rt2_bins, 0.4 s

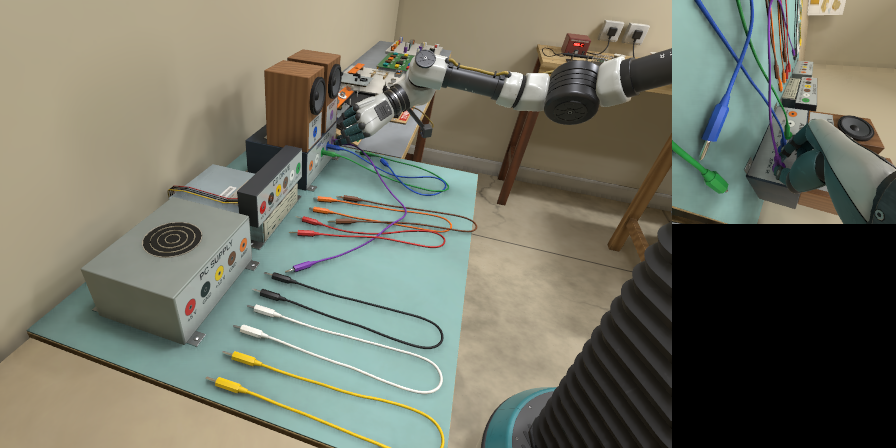R 632 -541 56, 74 -32 -59, 44 90 7, 0, tips 14 37 124, 17 56 126, 7 45 62, -11 43 56, -22 42 51. Base. Camera 776 351 464, -13 -80 -59, -99 12 6

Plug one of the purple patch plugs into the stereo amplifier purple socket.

0 132 127 129 128 128 128 255 128 129 127 128 127 127 128 128 128 128 128 128 128 128 128 128 128 128
